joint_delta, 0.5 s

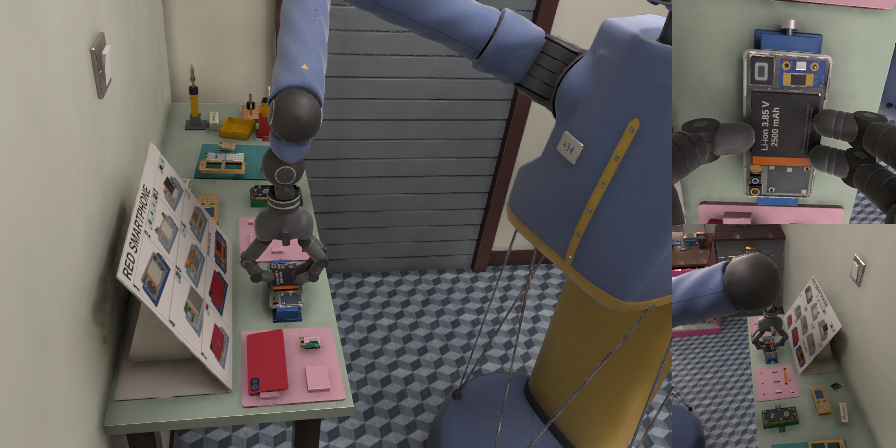R joints 115 31 -125 113 -64 13 1, 699 -156 36, -3 -1 -100, -97 23 3, 42, tips 0 -34 159, 15 31 160, -15 31 160. Torso joints 586. Camera 998 709 800, -35 -75 -56, -92 38 7

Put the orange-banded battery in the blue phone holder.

R496500499499501496500485t500505498i500496499m500496499
